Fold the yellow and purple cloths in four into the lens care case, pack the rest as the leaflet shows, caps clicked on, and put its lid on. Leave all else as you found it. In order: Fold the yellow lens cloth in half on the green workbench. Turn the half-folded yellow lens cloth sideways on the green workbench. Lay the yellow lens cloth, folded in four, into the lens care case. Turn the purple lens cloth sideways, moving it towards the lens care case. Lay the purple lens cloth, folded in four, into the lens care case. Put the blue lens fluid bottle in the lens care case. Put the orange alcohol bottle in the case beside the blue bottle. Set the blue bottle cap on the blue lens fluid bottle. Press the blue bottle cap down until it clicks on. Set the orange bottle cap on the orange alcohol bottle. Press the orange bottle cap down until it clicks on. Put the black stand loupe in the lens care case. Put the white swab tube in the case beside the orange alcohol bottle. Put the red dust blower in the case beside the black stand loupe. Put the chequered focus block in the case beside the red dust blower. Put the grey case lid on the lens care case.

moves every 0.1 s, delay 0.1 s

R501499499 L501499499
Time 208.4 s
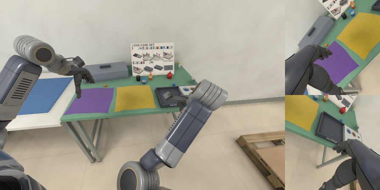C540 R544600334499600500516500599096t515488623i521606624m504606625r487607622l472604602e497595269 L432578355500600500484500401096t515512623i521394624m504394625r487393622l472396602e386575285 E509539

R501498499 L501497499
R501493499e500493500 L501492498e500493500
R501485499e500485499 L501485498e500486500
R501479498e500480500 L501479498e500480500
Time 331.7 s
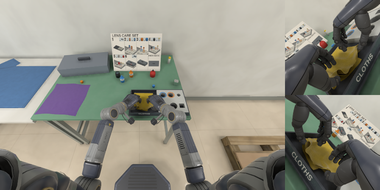C553 R513655348478590538455457578029t515525624i521569625m504569625r488570621l472571609e552635235 L490655349525590535447543427030t515475624i521431625m504431625r488430622l472428609e446635239 E500552

R500495498t500492500i500508500m500508500r500508500l500508500 L500496498t500508500i500492500m500492500r500493500l500493500
R500496498 L500496498
R500497498 L500497498m500496500
Li500499500r500498500
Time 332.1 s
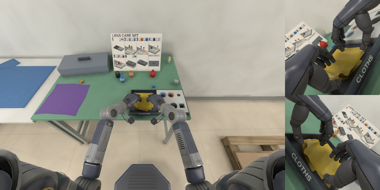C553 R513653348479590537455457578045t515517624i521577625m504577625r488577621l472579610e552635235 L490653348525591534447542427045t515483624i521423625m504423625r488423622l472421610e446635239 E500552

L500499499
hold
Rt500498500i500501500m500502500r500501500l501502500 L500498499t500502500i500499500m500499500r500498500l500498500
R501496499500501500500 L500495498
R501492498501501501500t500496500i500503500m500503500r500503500l500503500 L499492497501499500500t500504500i500496500m500496500r500496500l500496500
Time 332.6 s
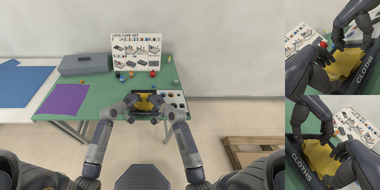C553 R513653348479591537455457578048t515516624i521578625m504578625r488579621l472581609e552635235 L490653348525591534447542427048t515485624i521422625m504422625r487421622l472419610e446635239 E500552

R502488496501502501500i500503500m500503500r500503500l500503500 L498488496
R503485495502503501500t500497500i500504500m500503500r500504500l500503500 L497485495502498499500t501503500i500496500m500496500r500497500l500497500
R504484494503504501500t500496500i500504500m500504500r500504500l500503500 L496484494503496498500t501503500i500497500m500497500r500497500l500497500
R505484493503505501500l500503500 L495485493503495499500t500504500i500497500m500497500r500497500l500497500
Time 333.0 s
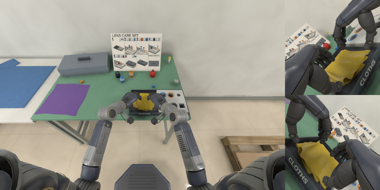C553 R514648346479589540459455579055t515512624i521582625m504582625r487582621l472585609e553635234 L489647346525589537449545426055t515488624i521418625m504418625r487417622l472415610e446635238 E500552

R506485492503506501500t500496500i500504500m500504500r500504500l500504500 L494485493504494499500t500504500i500496500m500496500r500496500l500496500
R508486493504507501500m500503500 L493486492504493498500t500503500
R510487493504508502500t501496500i500504500m500504500r500504500l500503499 L491486492504492498500t500504500i500496500m500496500r500496500l501497499
R511487492504508502500i500503500m500503500r500503500 L490486492504492498500
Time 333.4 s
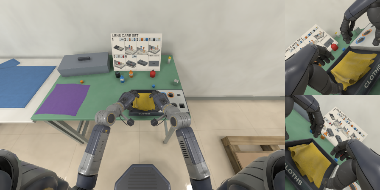C553 R517641344482587547468450580063t514508624i521586625m504586625r487587621l472589609e555634229 L486641344523587544458550424063t515492624i521414625m504414625r487413622l472411609e444634232 E500552

R512487491504507501500t500495500i499504500m500504500r500504500l500503499 L489487491504493498500t500505500i500496500m500496500r500496500l500497499
R513488491504507501500m500503500r500503500 L487489491504493499500t500503500e502497483
R513490492504507501500t500495500i500504500m500504500r500504500l500504499 L487491492503493499500t500504500i500496500m500496500r500496500l500496499e511496482
R512492493503506501500t500497500i500503500r500503500e508496488 L488492493503494499500t500503500m500497500r500497500e517496483
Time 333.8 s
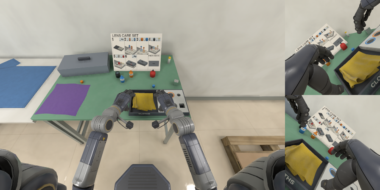C553 R524635340486583554479444580073t515503624i521591625m504591625r487591621l472593608e559632221 L480635340520583552469556423073t515497624i521409625m504409625r487409622l472407608e445633223 E500552

R512493493503505501500t500496500i500504500m500504500r500504500l500503499 L489493493503495499500t500504500i500496500m500496500r500496500l500497499e518496484
R514493492503506501500i500503500 L488493493503494498500e515495484
R515494492503506501500t500497500i500503500m500503500r500503500l500503499 L487493493503494498500t500503500i500497500m500497500r500497500l500497499e512494484
R512495493503505500500l500502499 L488495493503495499500l500498499e510494487
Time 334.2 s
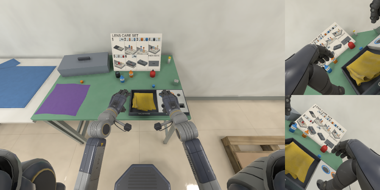C553 R530632337490580559487440579082t515498624i521595625m504595625r487595621l472596607e561630215 L475632338517580558477560423081t515501624i521405625m504405625r487405622l472404607e452630216 E500552

R508497495502504500500 L491497494502497499500e507496490
R504498497 L495498497
L498500499500499500500
hold
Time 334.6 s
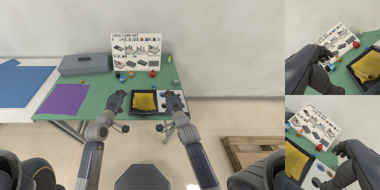C553 R532631336492579561490439578083t515497624i521596625m504596625r487596621l472595607e561629213 L472631337516579560480562424083t515502624i521404625m504404625r487404622l473405607e454629213 E500552

hold
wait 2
L500499499 B500502500
B500508500
B499516500
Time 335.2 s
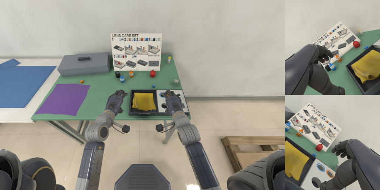C553 R532632336492579561490439578083t515497624i521596625m504596625r487596621l472595607e561629213 L472631337515579560480561424083t515502624i521404625m504404625r487404622l473405607e454629213 E500552

B499524500
B499531500
B498537500
B498543500
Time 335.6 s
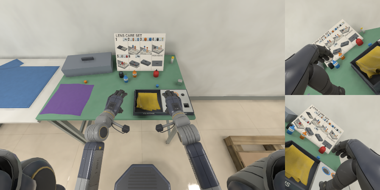C553 R532632336492579561490439578083t515497624i521596625m504596625r487596621l472595607e560629213 L472631337515579560480561424083t515502624i521404625m504404625r487404622l473405607e453629213 E500552

B498548500
B498553499
B498558499
B497562500
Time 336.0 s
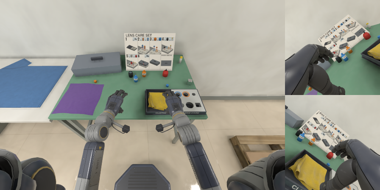C553 R532632336492579561490439578083t515497624i521596625m504596625r487596621l472595607e560629213 L472631337515579560480561424083t515502624i521404625m504404625r487404622l473405607e453629213 E500552

B497565500
B497567500
B497568500
B497569500
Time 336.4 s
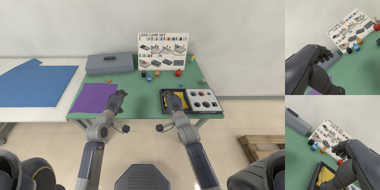C553 R532631336492579561490439578083t515497624i521596625m504596625r487596621l472595607e561629213 L472631337515579560480562424083t515502624i521404625m504404625r487404622l473405607e454629213 E500552

B497569499
B497568499
B497567500
B497565500
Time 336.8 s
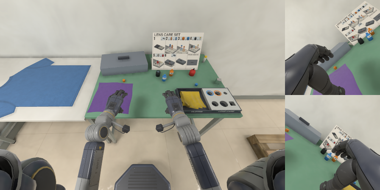C553 R532631336492579561490439578083t515497624i521596625m504596625r487596621l472595607e561629213 L472631337515579560480562424083t515502624i521404625m504404625r487404622l473405607e454629213 E500552

B498561500
B498557500
B498552500
B498547500
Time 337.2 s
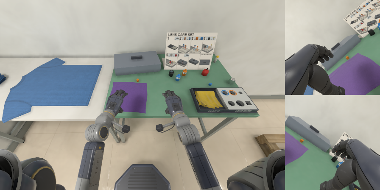C553 R532631336492579561490439578083t515497624i521596625m504596625r487596621l472595607e562629213 L472631337515579560480562424083t515502624i521404625m504404625r487404622l473405607e455629213 E500552

B498542500
B498536500
B499529500
B499521500
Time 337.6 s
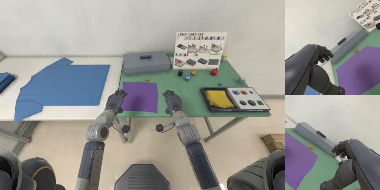C553 R533631336492579561490439578083t515497624i521596625m504596625r487596621l472595607e560629213 L473631337515579560480562424083t515502624i521404625m504404625r487404622l473405607e454629213 E500552

B499514500
B500507500
hold
hold
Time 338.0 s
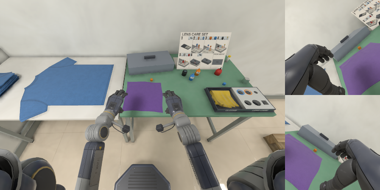C553 R533631336492579561490439578083t515497624i521596625m504596625r487596621l473595607e562629213 L473631337515579560480562424083t515502624i521404625m504404625r487404622l473405607e455629213 E500552

hold
hold
hold
R499503497501500500500t500501500i500499500 L499503496501499500500
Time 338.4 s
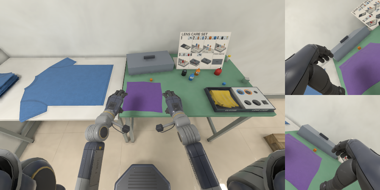C553 R532632336492579561490439578083t515497624i521596625m504596625r487596621l472595607e561629213 L472631337515579560480561424083t515502624i521404625m504404625r487404622l473405607e454629213 E500552

R498508494503501500500t501500500r500499500l500501500 L499508493503499499500t500501500i500499500m500498500r500499500l499497499e505494487
R497512491504501500500t500505501i500497501m500498500 L499512491504498499500e506491481
R497514489505501500500t500502500i500498500r500498500l500499500 L497515489505497499500t500502500i500498500m500498500r500498500l499496498e501490480
R497517489506501501500t500504500i500498500m500499500l500499500 L497518489506497499500l500498499e492490480
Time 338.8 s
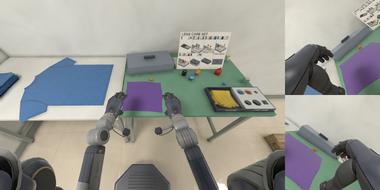C553 R532635334492577564491436576082t515498625i521594625m504596625r487596621l472596607e560627209 L472634335515577563482564425085t515503624i521403625m504403625r487403622l472403606e456627208 E500552

R495519490506501501500t500500499m500498500r500497500 L497520490506496499500t500502500i500498500m500498500r500498500l500498499
R494519491506501501500t500502500r500498500l500500501 L496520491506496499500
R495518493506501501500t500507501i500496501m500496500 L496519493505497499500
R497510497t499500500i500499500m500499500l500498501 L498511497503498499500
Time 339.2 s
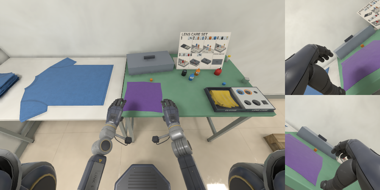C553 R530643331493570571493429570077t515501624i521592625m504593625r487593621l472595607e547623200 L470643331512570570487571431089t515505624i521401625m504401625r487401622l472402606e446624201 E500552

R500503499t500498500l500499500 L500504499
Rt500497499m500499500r500499500 Lt500501500i500499500m500499500r500498500l500498499
R501507499502500500500t500502500l500501500e496500500 L501507498502499500500
R499514498505501500500t500500499m500499500e486498501 L499515497505497499500
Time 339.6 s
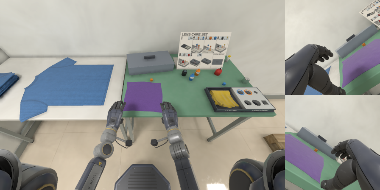C553 R529645330493568573493427568075t515502625i521591626m504592625r487593621l473591609e542622199 L470646330512568572489573433090t515506624i521401625m504401625r487400622l472401605e440624201 E500552

R498518498505502501500 L498520498505497499500
R497519499504502501500t500499500 L498520500504497500500
R498519501504501500500 L499520502504497500500
R499519502503501500500e496505509 L500521504504497500500
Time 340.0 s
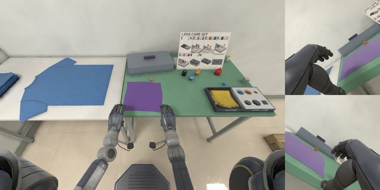C553 R529654330494563578495422562074t515502624i521591626m504591625r487592621l473593608e534621201 L469655330509562578493578438092t515507624i521400625m504400625r487399622l472400605e432625206 E500552

R499519503503501500500e499506510 L500521505503497500500
R499519504503501500500e500507511 L500520506503498500500
R500519505503501500500 L500520506502498500500e497507517
R500518506502501500500 L500520507502498500500
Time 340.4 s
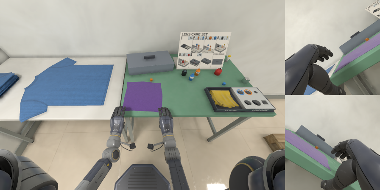C553 R528661331496559581496419559074t515503624i521591626m504591625r487592621l473593608e533623204 L468663332506559581496581442092t515507624i521400625m504400625r487399622l472400605e431627211 E500552

R500517507 L500517509
R500515509 L500515509
R501512509 L501512508
R500508506 L500508506
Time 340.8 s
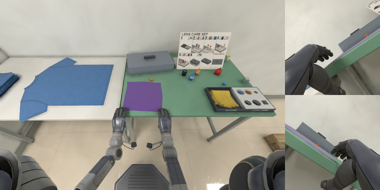C553 R528669335497558582497418558074t515503624i521591626m504591625r487592621l473593608e534626210 L469671336505557582497582443092t515507624i521400625m504400625r487399622l472400605e432630218 E500552

R500504503 L501504503
hold
hold
R500501499501500501500 L500500500
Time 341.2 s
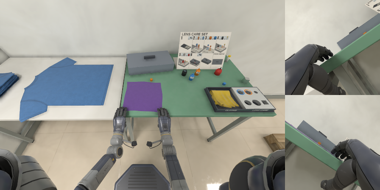C553 R528671337497558582497418558074t515503624i521591626m504591625r487592621l473593608e534628213 L469673338505557582497582443092t515507624i521400625m504400625r487399622l472400605e433631220 E500552

R500503499t500502500i500498500m500499500r500498500l500499501 L500501500t500498500i500501500m500501500r500502500l500501501
Rt500505500r500494500l500495501 L500500499t500493501i499504501m500502500r500507500l500504502
R501500498t500503500i500497500m500496500r500496500l500498501 L500499498t500496500i500504500m500504500r500502500l500502501
R501499498t500503500i500498500m500498500r500496500l500497500 L500498498t500497500m500502500r500505500l500504502
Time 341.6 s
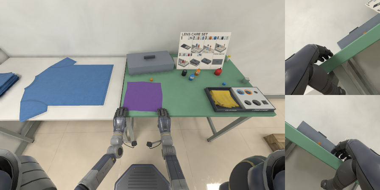C553 R528672337496557582498418557072t515504624i521591625m504591625r487590621l473590609e535628213 L469674338505557582497582443089t515504624i521401625m504400625r487402622l472401605e433631220 E500552

R500499498t500507500i500495500m500497500r500497500l499499499 L500498498t500493501i500505501m500503500r500504500l500504502
R500499498t500501500i500499500m500499500 L500498498t500499500i500501500m500501500
R500498498t500505500i500497500m500498500l499501499 L500498498t500495500i499504500m500502500r500503500l500503501
R500498498t500499500i500496500m500497500l499504499 L500498497t500500499i500502499m500504500r500501500l501500500
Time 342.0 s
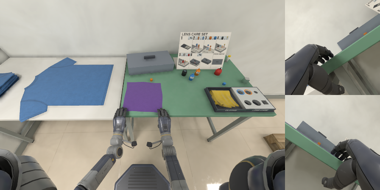C553 R528671336496557582498418557065t515510624i521589625m504590625r487586621l473584611e534628213 L469673338505557582497582443079t515498625i521404626m504403625r487407622l472406607e433631220 E500552

R500498498t500502500i500495500m500495500r500498500l499503498 L501497497i500501500m500502500r500502500l500501500
R500498498i500495500m500495500l499503498 Lt500494500i500504500m500504500r500504500l500503501
R500498498t500503500i500495500m500495500r500497500l500502499 L501497498t500497500i500506500m500505500l500503501
R500498499i500495500m500495500 L500497498
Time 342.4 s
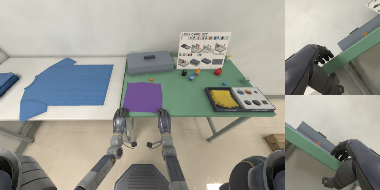C553 R528670336496557582498418557061t515511624i521586625m504586625r488584621l473583611e534627212 L469672337505557582497582443075t515497624i521406625m504406625r487410622l472408608e432630219 E500552

R500498499i500498500m500499500r500496500l499498498 L500498498t500498500i500502500m500501500r500503500l500503501
R500498498t500507500i500496500m500498500r500496500l499498498 L500498498t500492500i500503501m500501500r500504500l500504501
Rt500503500i500495500m500495500l499500498 L501498498t500496500i500505500m500505500
R501498498l500500499 L501497498i500505500l500502500
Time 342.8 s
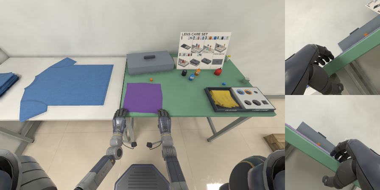C553 R528670335496557582498418557054t515514624i521583625m504584625r488580621l473580610e534627211 L469671336505557582497582443066t515492624i521412625m504410625r487414622l472412609e432630218 E500552

R501498498t500501500i500495500m500495500r500497500l500498500 L500497498t500499500i500504500m500505500r500503500l500503500
R500499498i500499500m500499500r500496500l500495500 L500498498t501500500i500501500m501500500r500504500l500504500
R500499498t500506500i500497500m500499500 L500498498t500495500i500503500m500501500r500504500
R500498498t499500500i500499500r500497500l500496500 L500498498t500498500i500503500m500503500
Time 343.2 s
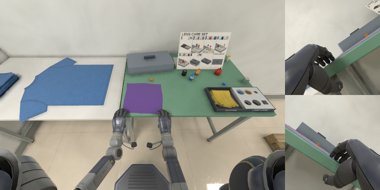C553 R528669335496557582498418557047t515517625i521579625m504580626r488576621l473578609e534626210 L469670336505557582497582443058t515489624i521416625m504415625r487418622l472417610e432630217 E500552

Rt500504499i500496499m500497499r500497500 L500498498t500496500i500505500m500505500r500503500l500503500
R500498498t500502500i500497500m500496500r500498500 L500497498t500497500i500505500m500505500
R501498498t500504500i500495500m500495500r500498500l500498500 L501497497t500496500i500505500m500505500r500504500l500503499
R501498498m500495500 Lt500497500i500504500m500505500l500502500
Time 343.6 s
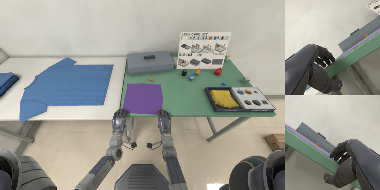C553 R528668334496557582498418557041t515520624i521576625m504577625r488573621l472575609e534626210 L469669335505557582497582443050t515485624i521420625m504419625r487421622l472420610e431629217 E500552

R500498498t500503500i500495500m500495500r500497500l500497500 L500498498i500502500m500501500r500505500l500504500
R500498499t500499500i500498500m500498500r500497500l500497500 L500497498t500493499i500504500m500501500r500504500l500504500
R500498499t500504500i500498500r500496500l500496500 Lt500496500i500505500m500505500r500504500l500504500
R500498498t500502500i500497500m500496500r500498500l500498500 L500498498t500496500i500505500m500505500
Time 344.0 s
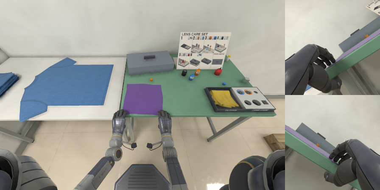C553 R528668334496557582498418557034t515523624i521572625m504573626r488570621l472572609e534626209 L469668334505557582497582443043t515481624i521424625m504423625r487426622l472424609e431629216 E500552

R500498498i500498500m500499500r500497500l500497500 L500497498t500497500i500505500m500505500r500503500l500503500
R500498498t500507498i500495499m500497499r500497500l500497500 L500498498t499500500i500501500m499500500r500504500l500504500
R500498498t500504500i500495500m500494500r500497500l500497500 L500498498t500496499i500503499m500501499r500505500l500505500
R500498498m500495500 L501498497t500498500i500504500m500503500r500503500l500503500
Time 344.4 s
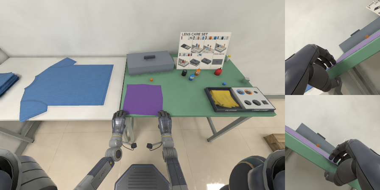C553 R528667334496557582498418557029t515526624i521570625m504570625r488567621l472569609e533625209 L469668334505557582497582443033t515477624i521429626m504428625r487430622l472428609e431629215 E500552

Rt500501501i500496500m500496500r500497500l500497500 L501497498t500497500i500505500m500504500r500503500l500503500
R501499498t499500500i500499500m500499500r500496500l500496500 L500497498t500497501m500504501
R501498498t500505499i500497499m500497499r500496500l500496500 L500498498i500505500m500504500r500504500l500504500
R500498498t500501500i500499500m500499500r500497500l500497500 L500498498t500496500i500504500m500505500
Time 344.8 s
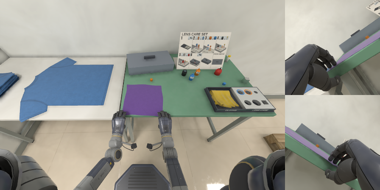C553 R528666333496557582498418557022t515530624i521566625m504566626r488563621l472565609e533625208 L469667333505557582497582443027t515474624i521433625m504431625r487434622l472432609e430628215 E500552

R500498499t501504499i500497499m500499499 L500497498t500495500i500506500m500505500r500504500l500504500
R500498499t500501500i500498500m500497500 Lt500495500m500505500
R500498498t500503500i500496500m500495500r500498500l500498500 L500498498t500497499i500503499m500501500r500505500l500505500
R500498498 L500498498t500492498i500506498m500502499r500506500l500506500
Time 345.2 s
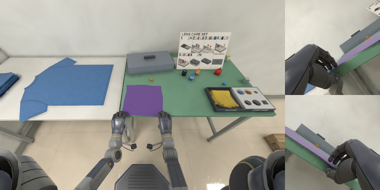C553 R528666333496557582498418557016t515533624i521563625m504564625r488560621l472562609e533625207 L469666333505557582497582443017t515469625i521438626m504437625r487438622l472436609e430628214 E500552

R500498498t500503500i500496500m500495500r500497500l500497500 L501498498t499496500i500505500m500505500r500504500l500504500
R500498498t500503500i500496500m500495500 L501498498
R500498498i500496500m500495500r500495500l501495500 L500498497t500499501i500504500r500504500l501504500
Rt500503501i500496501m500494500l501495500 L500498498t500496500i500506500m500505500r500506500l501506500
